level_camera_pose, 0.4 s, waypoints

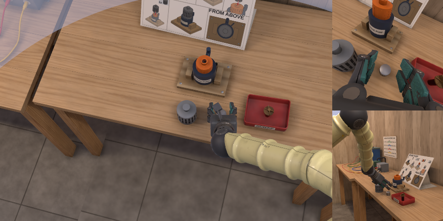R 71 1425 568, 0 69 72, 100 1 -2, 56. Camera 1507, -8 92 37, 100 8 0
R518856392500569572600501498056

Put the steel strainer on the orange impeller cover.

R518857390501569572600501498056
